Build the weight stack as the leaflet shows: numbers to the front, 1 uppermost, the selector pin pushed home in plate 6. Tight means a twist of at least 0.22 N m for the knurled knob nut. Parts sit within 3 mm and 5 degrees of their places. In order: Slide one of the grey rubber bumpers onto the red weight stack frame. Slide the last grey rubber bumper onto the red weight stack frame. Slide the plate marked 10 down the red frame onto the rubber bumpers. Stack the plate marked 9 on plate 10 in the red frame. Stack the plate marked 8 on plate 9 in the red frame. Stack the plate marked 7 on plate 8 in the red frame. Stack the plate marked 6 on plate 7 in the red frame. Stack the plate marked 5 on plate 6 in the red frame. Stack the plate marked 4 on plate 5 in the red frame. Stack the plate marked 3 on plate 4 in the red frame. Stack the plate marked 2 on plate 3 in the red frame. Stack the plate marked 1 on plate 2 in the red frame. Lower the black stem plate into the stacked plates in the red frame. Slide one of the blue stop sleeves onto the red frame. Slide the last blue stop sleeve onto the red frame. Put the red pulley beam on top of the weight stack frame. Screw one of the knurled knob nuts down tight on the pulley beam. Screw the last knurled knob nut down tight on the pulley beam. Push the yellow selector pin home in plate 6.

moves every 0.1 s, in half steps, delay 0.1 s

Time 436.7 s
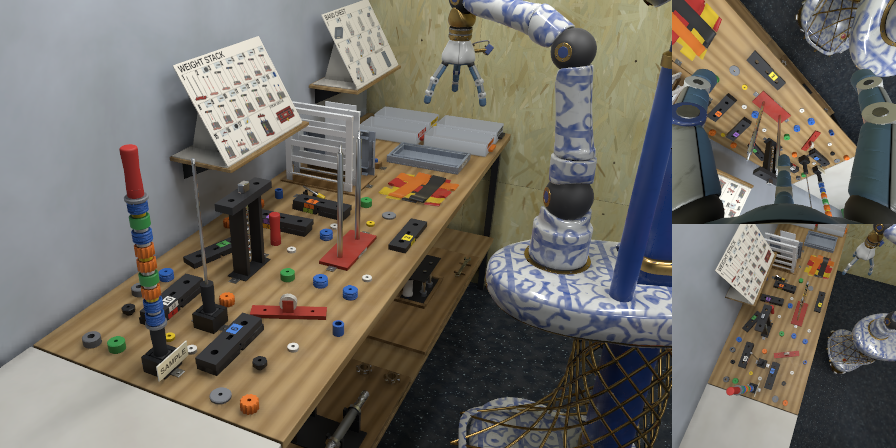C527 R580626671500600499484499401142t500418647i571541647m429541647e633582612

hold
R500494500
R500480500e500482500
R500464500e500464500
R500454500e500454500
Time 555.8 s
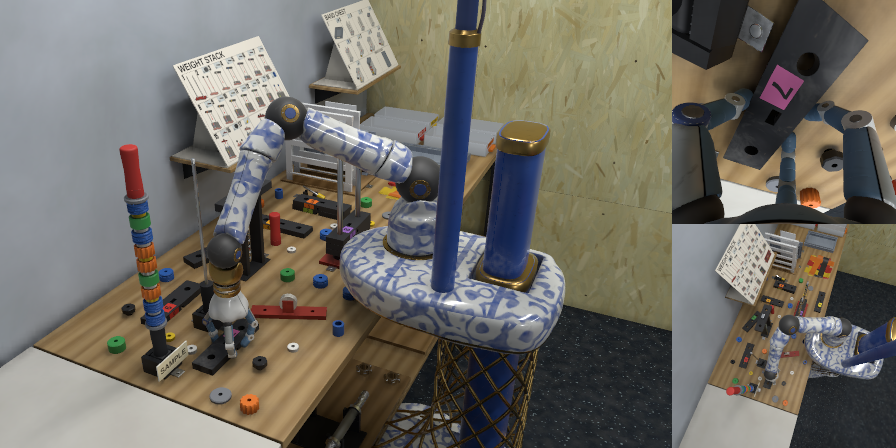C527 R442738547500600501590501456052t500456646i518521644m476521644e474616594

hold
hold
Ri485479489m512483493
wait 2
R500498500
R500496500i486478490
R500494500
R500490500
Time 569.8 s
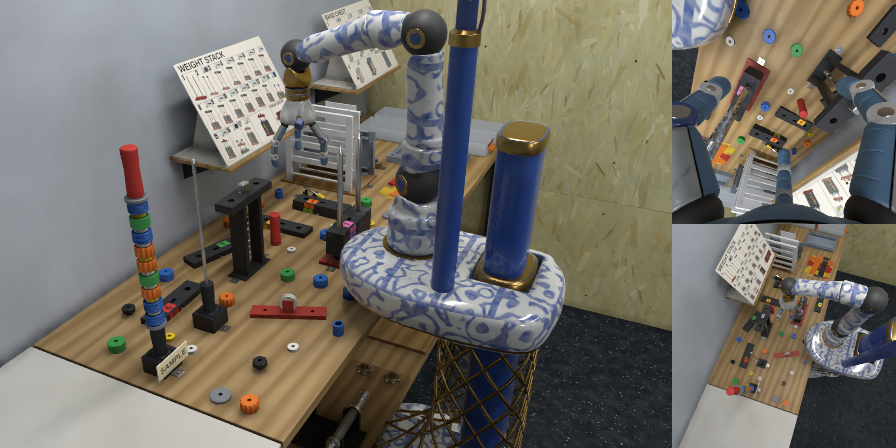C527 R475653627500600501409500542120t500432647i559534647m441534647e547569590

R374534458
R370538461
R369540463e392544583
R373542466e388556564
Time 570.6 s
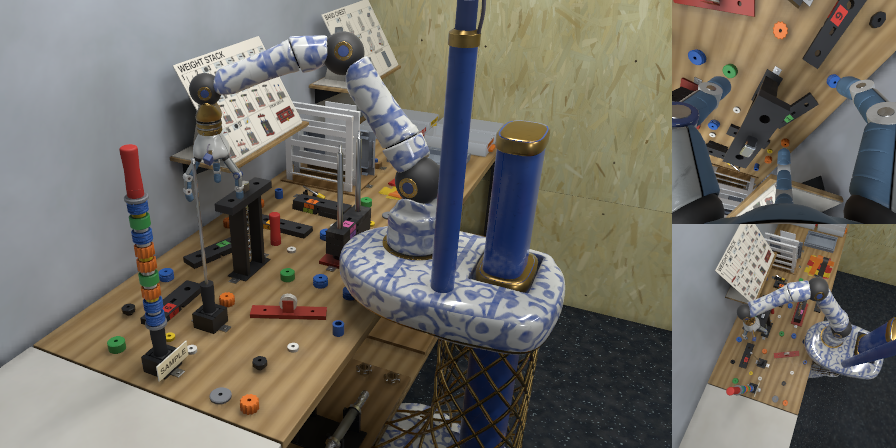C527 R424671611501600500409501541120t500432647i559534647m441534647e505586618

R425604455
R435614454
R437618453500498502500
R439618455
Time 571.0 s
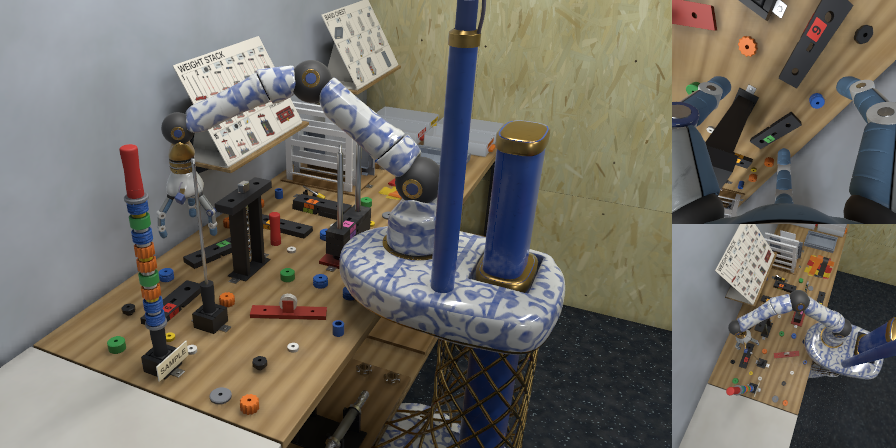C527 R409692602501600500409501541120t500432647i559534647m441534647e487601616

R442616457
R452610462
R463602470e460586481
R476586483e471570487
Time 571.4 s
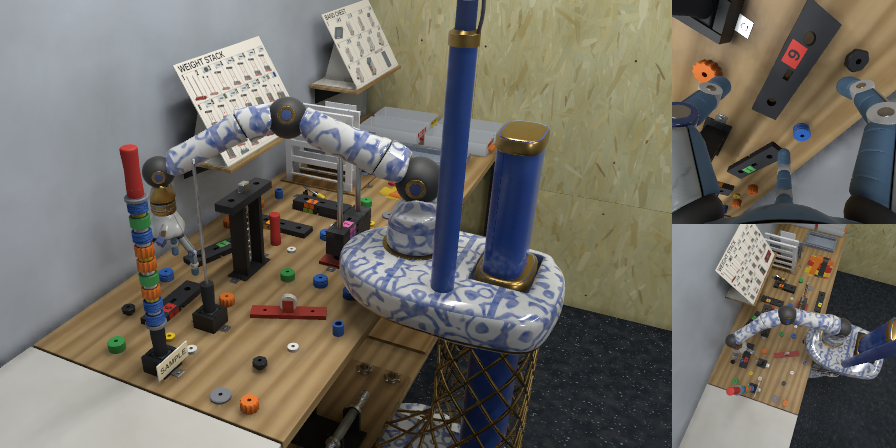C527 R398715593501600500409501541120t500432647i559534647m441534647e473620609

R487562492
R494536495
R498516498
hold
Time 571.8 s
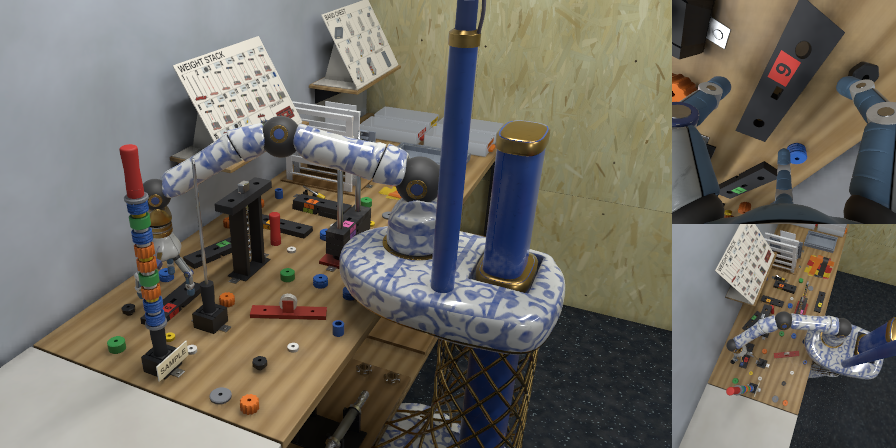C527 R396726592501600500409501540120t500432647i559534647m441534647e469631607

hold
hold
R502506500t500507500i496498500m505497500
R502516498t500513500i491495500m510494500
R500526496t500512500i490494500m511494500
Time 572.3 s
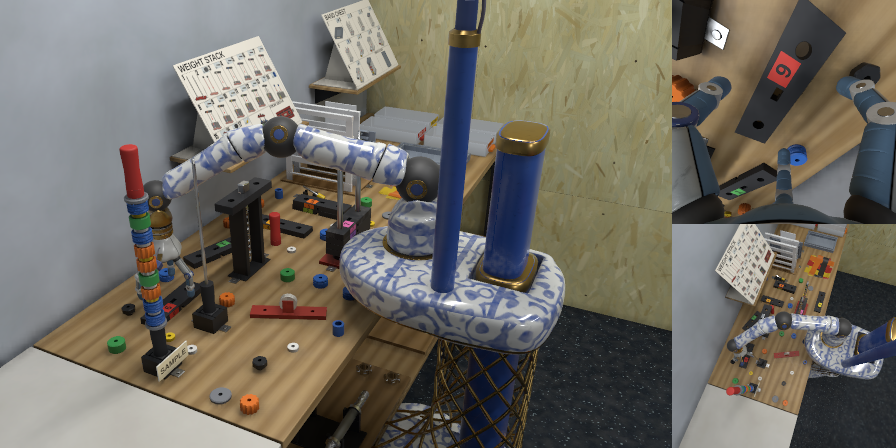C527 R396727592500600500409500540117t500433647i558533647m442533646e469632607

R501532494i490494500m511494500
R500534496t500503500i490494500m511494500
R500534498t500503500i490494500m511494500
R500526498t500506500i490494500m510494500
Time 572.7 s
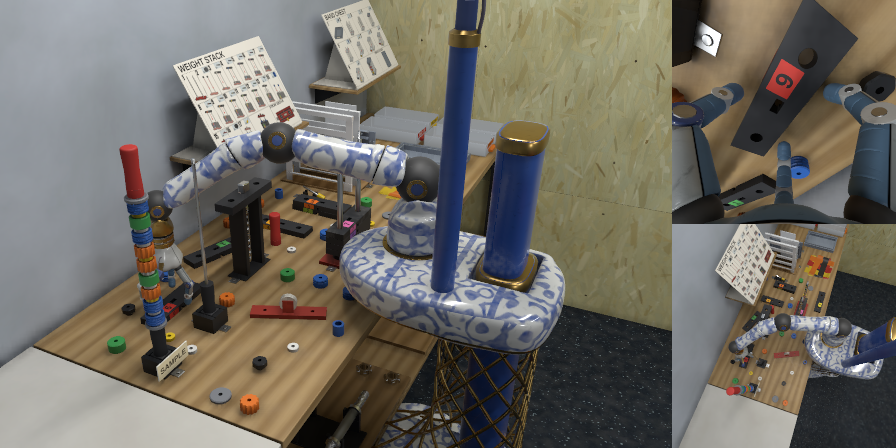C527 R396734591500600500409500540089t500445647i546526647m456526646e468636606

R502520500t500508500i490494500m506496500
Rt500509500i490493500m498500500
R504504498t500511500i490493500
Rt500512500i490492500
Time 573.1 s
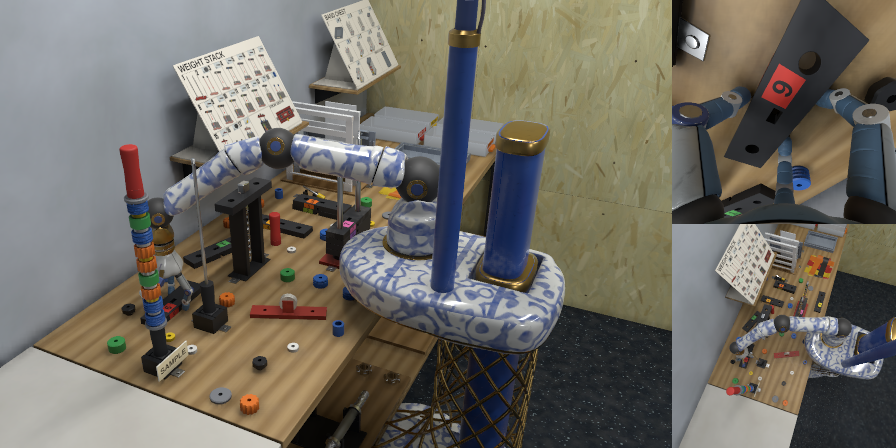C527 R396738591500600500409500541073t500454647i537523647m463523647e467638606

R506502501t500499499i490491499
Ri490490499
R506504501t500498499i489490499
Ri489490499
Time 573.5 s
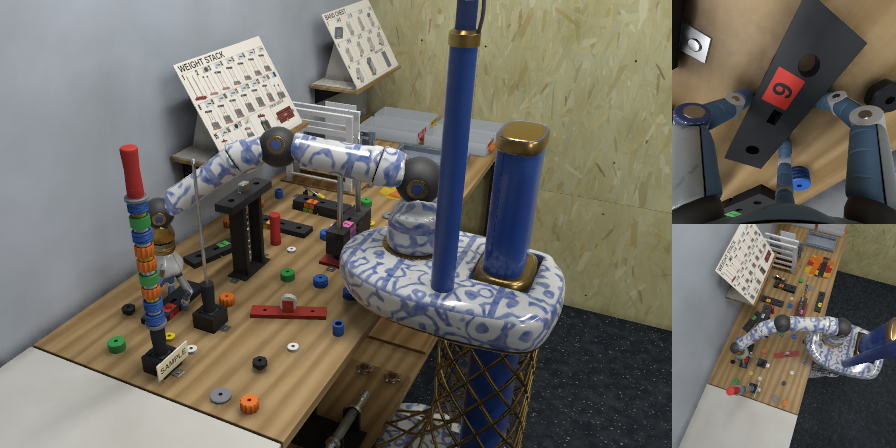C527 R396737590499600500409500541072t500455647i534523648m461524647e468637606

Rt500506499i493492497m507495499
Rt500516497i483486492m519488495
Rt500525494i473481486m528483491
Rt500527493i473479486m525483491
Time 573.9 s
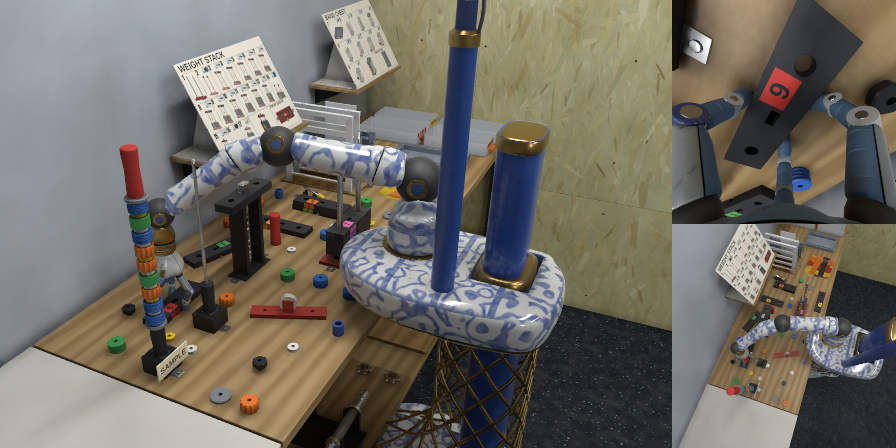C527 R396738590499600500409500541065t500455646i529521647m466522646e468637606

Rt500531491i478478488m518482492
Rt500529492i485477490m511481494
Ri487476491m509481494
Ri488475491m508480494
hold
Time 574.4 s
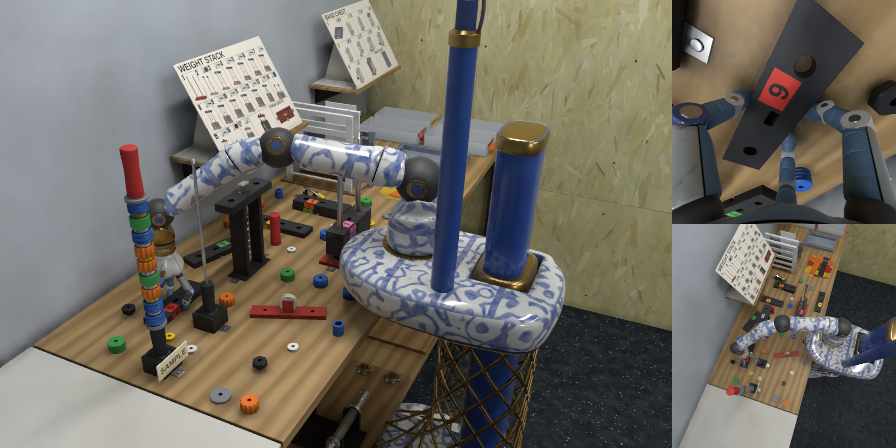C527 R396738590500600500409500540052t500455646i518520644m477520644e467638606

Ri490475491m507480494
hold
Ri492474491m506480494
hold
Ri493474491m505480494
Ri494473491m504480495
hold
Rt500531491i495473492m503479495
hold
Ri495474492m502479495
R500500500
R500498500
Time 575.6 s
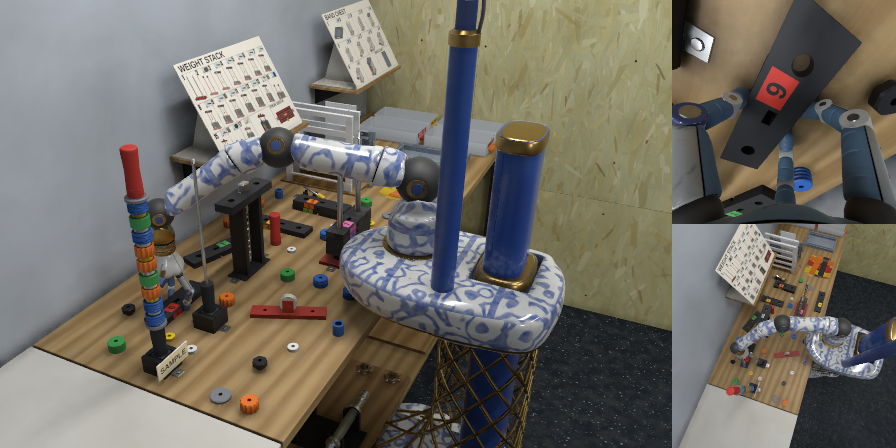C527 R397738590501600500409501540052t500453646i518517644m476517644e467638606

R500496500
R502492500
R502490500
R500488500
R500488500
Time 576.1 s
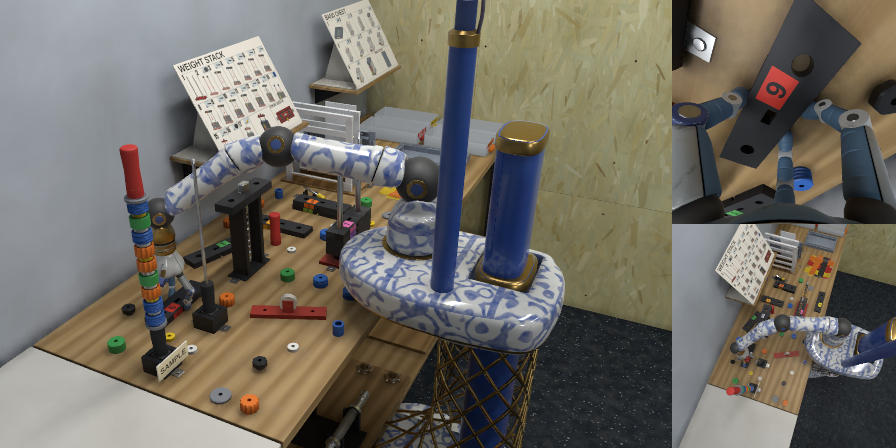C527 R397738590501600500409501540052t500452646i518517644m475517644e468637606

R500486500
R500486500i496476493m502481496
hold
hold
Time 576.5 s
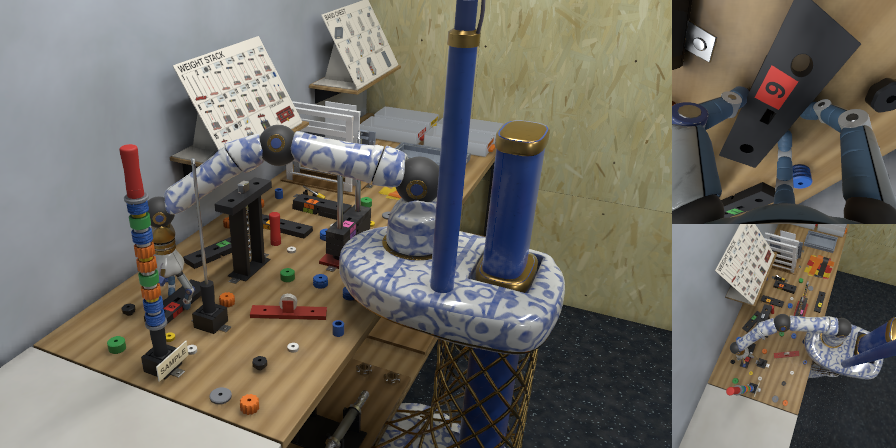C527 R396737590500600500409500540052t500452647i518517644m475516645e468636606

R502482500
R502474500
R502464500
R502448500
